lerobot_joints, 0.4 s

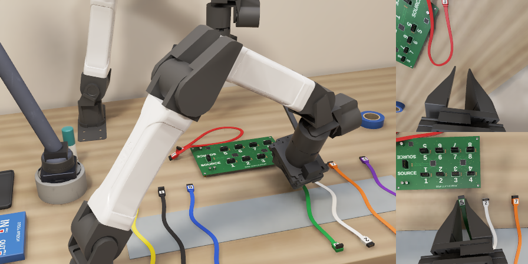R joints 19 36 85 49 61 97, 449 -38 40, -3 50 -86, 97 22 10, 13. L joints 11 12 95 75 89 39, 335 216 105, -3 -1 -100, -47 88 1, 26. Camera 131 -959 630, 14 87 -48, 98 -17 -2
{"right_j1.pos": 19.0, "right_j2.pos": 36.3, "right_j3.pos": 85.4, "right_j4.pos": 49.3, "right_j5.pos": 61.0, "right_j6.pos": 96.9, "right_grip.pos": 17, "left_j1.pos": 11.0, "left_j2.pos": 12.1, "left_j3.pos": 94.6, "left_j4.pos": 74.9, "left_j5.pos": 89.3, "left_j6.pos": 39.2, "left_grip.pos": 34}

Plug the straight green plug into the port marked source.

{"right_j1.pos": 25.4, "right_j2.pos": 30.0, "right_j3.pos": 87.2, "right_j4.pos": 48.8, "right_j5.pos": 75.8, "right_j6.pos": 89.1, "right_grip.pos": 4, "left_j1.pos": 7.5, "left_j2.pos": 16.0, "left_j3.pos": 89.1, "left_j4.pos": 77.3, "left_j5.pos": 89.2, "left_j6.pos": 27.4, "left_grip.pos": 34}
